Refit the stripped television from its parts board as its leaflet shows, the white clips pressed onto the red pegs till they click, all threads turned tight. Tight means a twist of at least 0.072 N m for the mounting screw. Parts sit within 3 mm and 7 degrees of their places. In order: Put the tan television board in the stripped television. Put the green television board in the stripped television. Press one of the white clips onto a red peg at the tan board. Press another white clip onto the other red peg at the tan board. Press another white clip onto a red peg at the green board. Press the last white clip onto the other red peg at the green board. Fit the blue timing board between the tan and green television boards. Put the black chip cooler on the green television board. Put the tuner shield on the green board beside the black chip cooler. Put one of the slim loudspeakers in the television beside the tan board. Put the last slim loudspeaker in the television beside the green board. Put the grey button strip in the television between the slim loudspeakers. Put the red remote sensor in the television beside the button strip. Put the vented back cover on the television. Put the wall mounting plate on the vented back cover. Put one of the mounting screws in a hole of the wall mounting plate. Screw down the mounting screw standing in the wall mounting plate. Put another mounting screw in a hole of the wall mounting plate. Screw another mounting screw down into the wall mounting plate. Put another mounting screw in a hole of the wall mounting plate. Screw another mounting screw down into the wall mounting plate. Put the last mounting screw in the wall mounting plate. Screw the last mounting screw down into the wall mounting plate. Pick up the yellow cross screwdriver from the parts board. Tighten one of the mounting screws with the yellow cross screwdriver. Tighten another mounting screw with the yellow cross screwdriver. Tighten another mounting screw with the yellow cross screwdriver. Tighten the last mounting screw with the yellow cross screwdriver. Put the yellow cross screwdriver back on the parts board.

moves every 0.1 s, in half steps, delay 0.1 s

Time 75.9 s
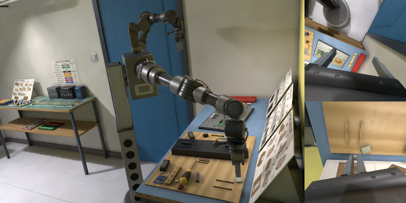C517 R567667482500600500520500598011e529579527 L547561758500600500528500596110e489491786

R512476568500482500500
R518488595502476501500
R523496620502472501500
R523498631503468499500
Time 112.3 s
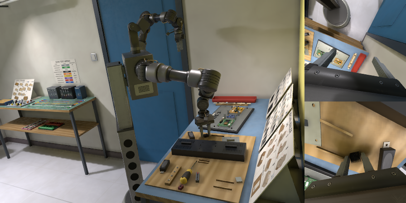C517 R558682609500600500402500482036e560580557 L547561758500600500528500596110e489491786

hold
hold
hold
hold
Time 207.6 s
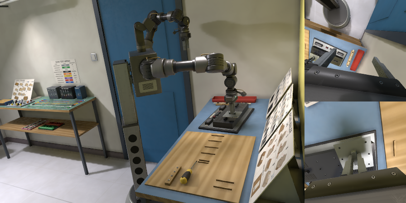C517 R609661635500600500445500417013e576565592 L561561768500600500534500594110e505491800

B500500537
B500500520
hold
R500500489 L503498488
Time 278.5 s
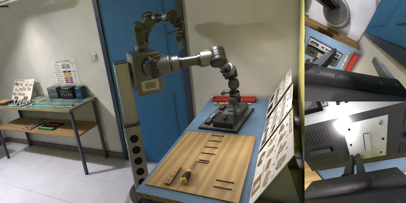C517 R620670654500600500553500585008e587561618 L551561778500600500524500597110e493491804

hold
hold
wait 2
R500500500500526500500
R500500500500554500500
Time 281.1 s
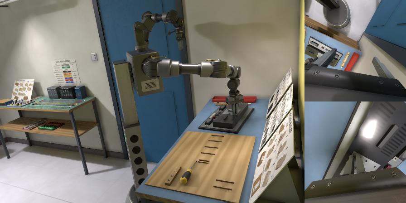C517 R619670654500600501400500496008e585579610 L551561778500600500524500597110e493491804

R502500496500624500500e501494498
R502500496500624500500
R502500496499624502500e502500505
R502500496499622502500
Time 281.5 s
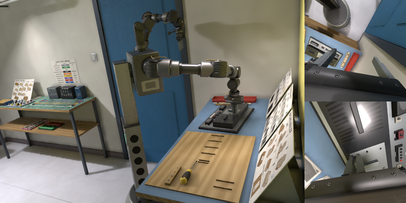C517 R619670654501600501433500574008e585579610 L551561778500600500524500597110e493491804

R502500496500598500500
R501500498498570499510
R501500498498516499507
R501500498500464500500
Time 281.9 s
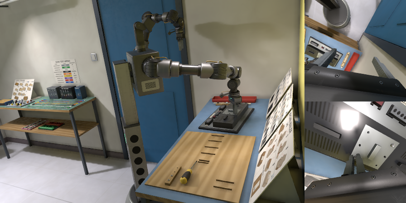C517 R620670654500600500497500600008e584581610 L551561778500600500524500597110e493491804

R500500500500416500500e502480501
R499500502500388500500
R499500502500378500500
R498500499500376500500e503472503
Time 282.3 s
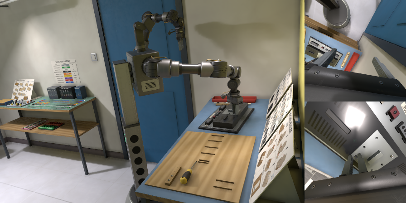C517 R620670654500600500451500587015e585578610 L551561778500600500524500597110e493491804

R498500499500376500500
R500500500500376500500
R500500500500374500500
R500500500500374500500e503470512
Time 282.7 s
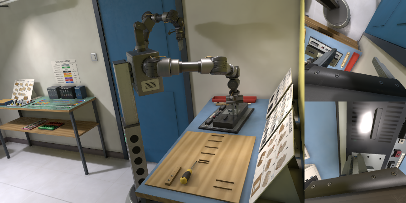C517 R620670654500600500402500518015e586573612 L551561778500600500524500597110e493491804

R500500500500374500500
R500502500500374500500
R498500499500374500500
R498500499500376500500e501484509
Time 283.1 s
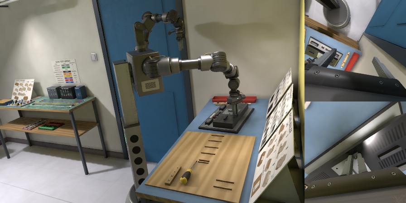C517 R620670654500600500425500434015e586567614 L551561778500600500524500597110e493491804

R500500500500378500500e500494504
R502500501500374500500e502504501
R500500500500374500500
R500500500500376500500e501498503
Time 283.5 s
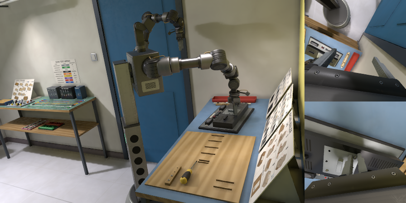C517 R620670654500600500505500400015e586566616 L551561778500600500524500597110e493491804

R500500500500378500500e501504498
R500500500500376500500e499502497 Le498500499
R500500500502376501500e500498500 Le497500501
R500500500500374500500e500500500
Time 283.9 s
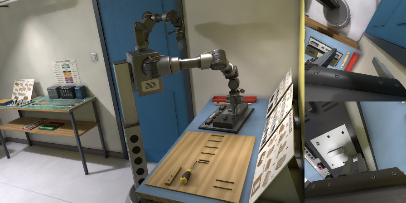C517 R620670654500600499580500440015e586565616 L551561778500600500524500597110e493491804

R500500500500376500500e501504498
R500500500500376500500
R500500500500376500500
R500500500500378500485
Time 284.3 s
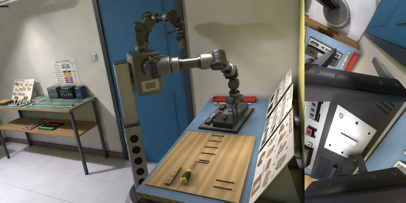C517 R620670654500600500597500524015e586565616 L551561778500600500524500597110e493491804

R498500499500400500500
R498500499500426500500
R500500500500460500500
hold
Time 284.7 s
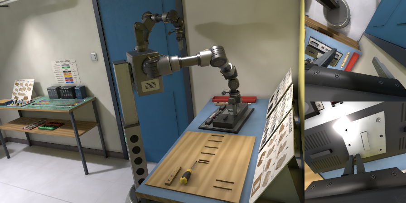C517 R620670654501600500561500579008e587560619 L551561778500600500524500597110e493491804

hold
hold
R500500500500500500500
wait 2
R500500500500524500500
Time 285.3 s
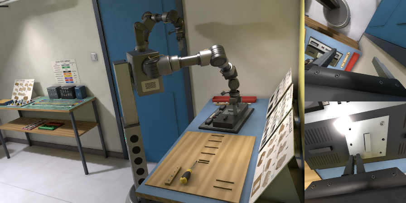C517 R620670654501600500551500586008e587560619 L551561778500600500524500597110e493491804

R500500500500554500500
R500500500500586500500
R500500500500608500500
R500500500500622500500
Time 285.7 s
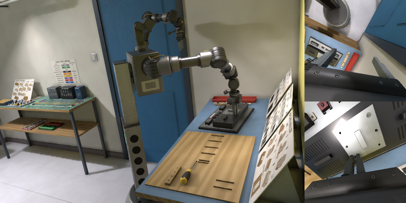C517 R620670654500600499583500556008e587562618 L551561778500600500524500597110e493491804

R500500500500624500500
R502500501500624500500
R502500501501624498500
R502500501501624498500
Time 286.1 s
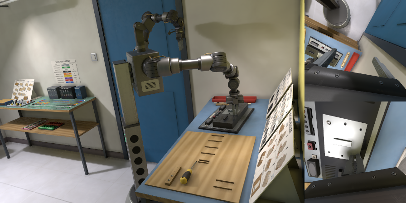C517 R619670654499600499598500482008e586568614 L551561778500600500524500597110e493491804

R504500502500624500500
R504500500500624500500
R504500500501624498500
R504500500499626497500
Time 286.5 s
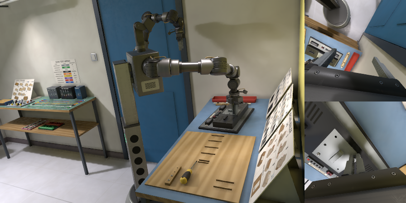C517 R619670654499600500538500408008e586574612 L551561778500600500524500597110e493491804

R505500498498624499500
R505500498500622500500e499506497
R505500498501624498500
R505500498499624497500e501498498
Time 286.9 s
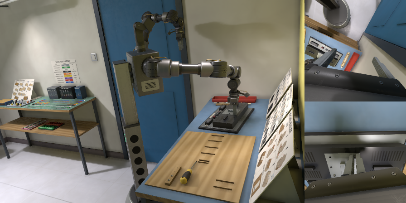C517 R619670654499600501452500412008e585579610 L551561778500600500524500597110e493491804

R503500497498624499500e500498500
R503500497498624499500e501496503
R504500495498624499500e500498500
R504500495500624500500e502502501
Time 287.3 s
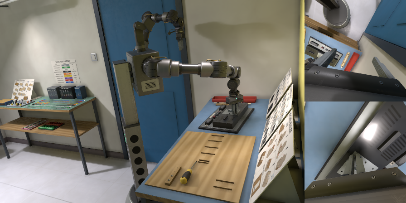C517 R619670654500600501402500481008e585579610 L551561778500600500524500597110e493491804

R502500494500624500500e501496498
R502500496500624500500
R502500496500624500500e502498501
R502500496499624502500e502494505
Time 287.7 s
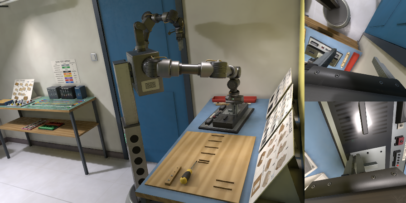C517 R619670654501600501424500564008e585579610 L551561778500600500524500597110e493491804

R502500496499620502500e502494505
R502500496500600500500
R501500498498572499510
R501500498498540499509
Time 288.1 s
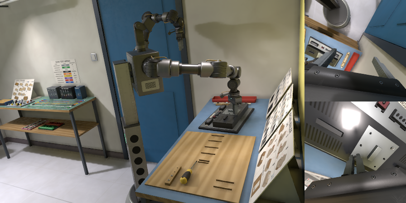C517 R620670654500600500490500600008e585579610 L551561778500600500524500597110e493491804

hold
R498500499500502500500
hold
hold
hold
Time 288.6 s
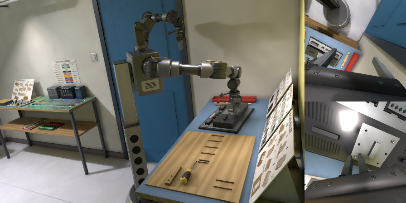C517 R620670654500600500502500600017e585580610 L551561778500600500524500597110e493491804

R500478500
R496458494e502462486
R478446469501494498500e497442451
R455450437500486500500e485436418
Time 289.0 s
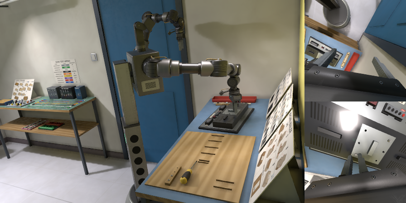C517 R619665653501600500502500600017e585577609 L552561778500600500524500597110e493491804

R434468409500482500500e475454394
R426488397501480503500
R423500389501478503500
R423500389499476502500
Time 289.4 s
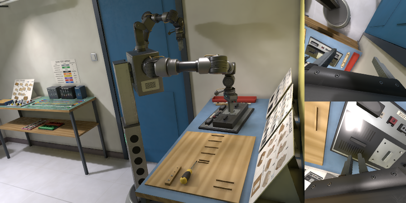C517 R606659635501600500489500599017e580568589 L551561778500600500524500597110e493491804

R423500394500478500500
R423500396500478500500
R422500393499478502500
R422500391499478502500e413496407
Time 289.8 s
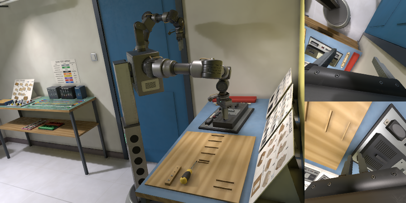C517 R590659613501600500473500596017e566568565 L551561778500600500524500597110e493491804

R423500394499478502500e405494412
R423500396500478500500e393498415
R422500397500478500500
R420500397500478500503
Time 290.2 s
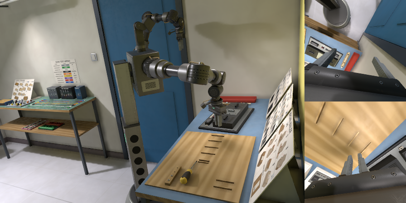C517 R574659591501600500458500591017e545567546 L551561778500600500524500597110e493491804

R418500396499478502500
R415500399499480502500
R415500403500480500500
R410500405500478500500
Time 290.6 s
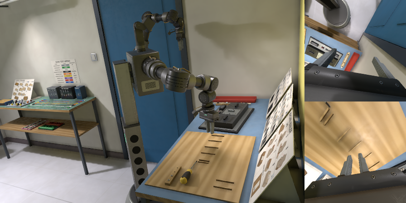C517 R556660570500600501444500583020e518568534 L551561778500600500524500597110e493491804

R407500406500478500500
R409500407498478499500e372484494
R407500406498478499500e376480506
R407500406497478501500e384484512
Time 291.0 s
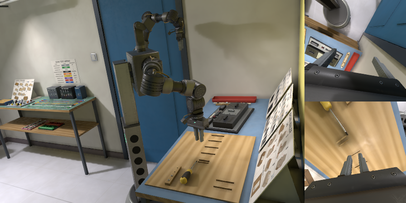C517 R540660553501600501434500575020e489567530 L551561778500600500524500597110e493491804

R406500408500478500500
R406500408500478500500
R405498407500478500500
R406500408498476499500e431486525
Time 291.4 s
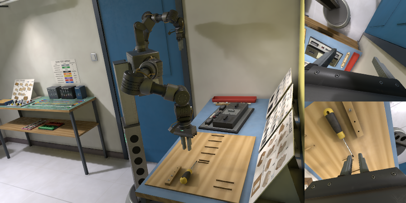C517 R518660532500600501422500562020e466563534 L551561778500600500524500597110e493491804

R409504412498478499500e440490523
R415514418498480499500e463498517
R438538437499484502500e485508505
R461562459499490502500e502530496
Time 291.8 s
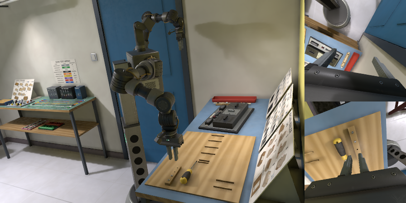C517 R499662514501600501413500550020e454560538 L551561778500600500524500597110e493491804

R484564482
R495552496
R502532501
R502514501498500499500
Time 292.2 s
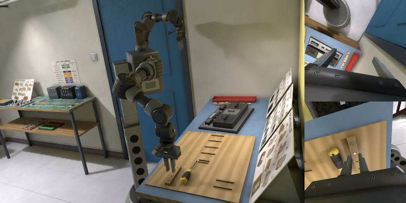C517 R496674511500600501412499547020e455566537 L551561778500600500524500597110e493491804

hold
R499500502
hold
hold
hold
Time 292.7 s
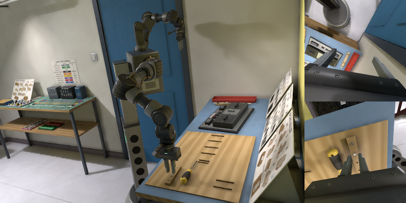C517 R496675511500600500412500547020e455568537 L551561778500600500524500597110e493491804

R500510500500500500497
R501522498
R501526498
R501522498
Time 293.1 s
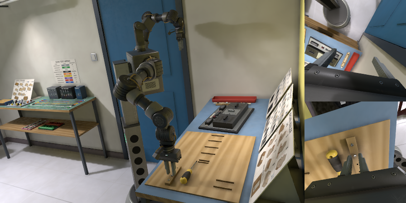C517 R496678510500600500412500547017e456569537 L551561778500600500524500597110e493491804

hold
hold
R499500502500500500483
hold
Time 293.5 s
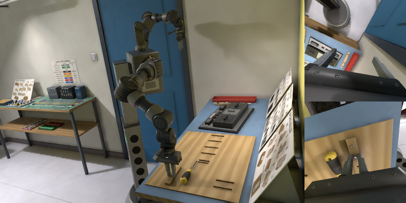C517 R496680510500600500412500547010e457571537 L551561778500600500524500597110e493491804

hold
hold
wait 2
R500478500
R502452501500498500500
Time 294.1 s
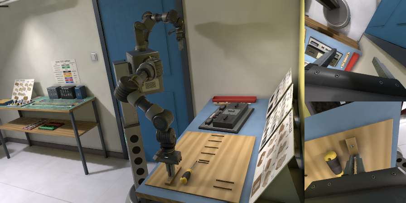C517 R496679510500600500412500547008e457571537 L551561778500600500524500597110e493491804

R506416507500494500500e480448507
R516396518500486500500e481440509
R546414546500462500500
R577452574500436500500
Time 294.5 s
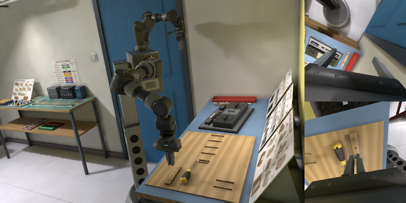C517 R499662513501600500408501540008e454561538 L551561778500600500524500597110e493491804

R596482591502422501500
R601496595502418501500e574500475
R599502594502418501500e584512475
R598500596500418500500e593518476
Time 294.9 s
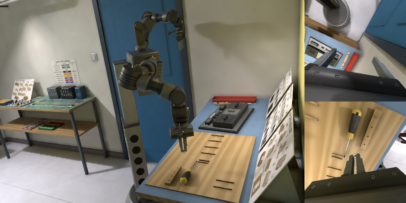C517 R518658531500600500401500486008e464557535 L552561778500600500524500597110e493491804

R596500597500418500500
R598498598501418498500
R597500600502418501500
R593500598500418500500
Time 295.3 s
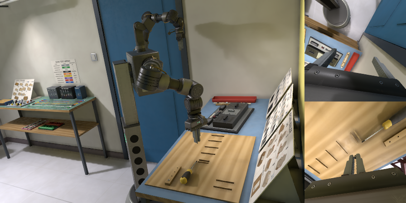C517 R538658551500600500426500433008e486560530 L551561778500600500524500597110e493491804

R592500602500416500500
R588500605500418500500
R587500607500420500500
R585500608500420500500
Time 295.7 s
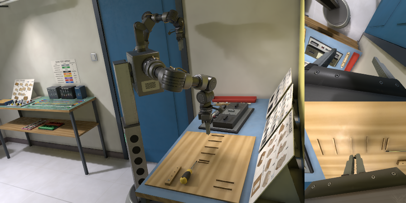C517 R557658572499600500476500403008e514567532 L551561778500600500524500597110e493491804

R584500609500418500500e635522560
R581500610501418498500e631502571
R581498610501418498500e628482582
R581498612500418500500e623468594
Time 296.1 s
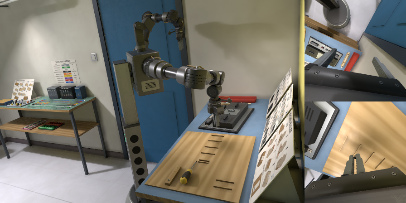C517 R575658594500600500535500406008e542571544 L551561778500600500524500597110e493491804

R579498610500420500500e611466601
R581498610500418500500e600480608
R579500610501418498500e583492607
R577500611503418499500e572490611
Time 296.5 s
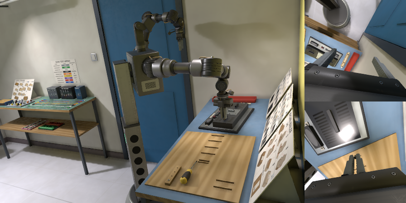C517 R592658617499600499581500441008e566566565 L551561778500600500524500597110e493491804

R579500612501418498500e566492617 Le499500497
R579498610501418498500e556494619
R579500612500416500500
R581500612500416500500
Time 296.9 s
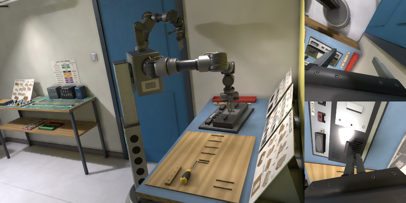C517 R608658640500600500600500496008e580564589 L551561778500600500524500597110e493491804

R581500612501416498500
R578502609501420498500
R565518593501432498500
R552532572501446498500
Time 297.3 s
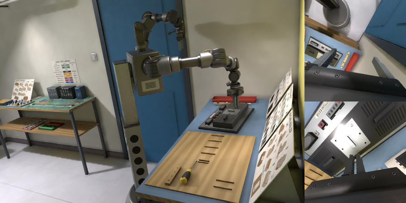C517 R625659662499600500585501552008e587563618 L551561778500600500524500597110e493491804

R529534538501468498500
R512528512
R502518496
R500508496
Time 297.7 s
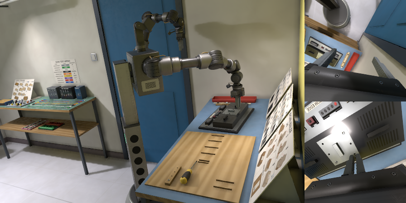C517 R630665670500600500574500568008e586568635 L551561778500600500524500597110e493491804

hold
hold
hold
hold
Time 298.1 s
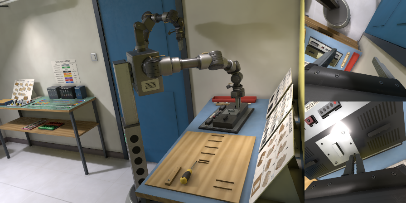C517 R630665670500600500574500567008e586569635 L551561778500600500524500597110e493491804

hold
R498504499501500503500
R497506501503500503500
hold
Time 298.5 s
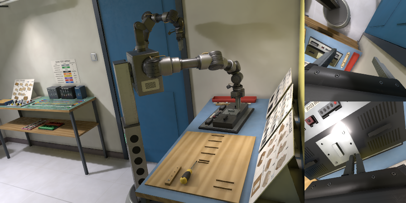C517 R630666670499600501574500567008e586569635 L551561778500600500524500597110e493491804

hold
hold
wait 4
R500502500
R498504499
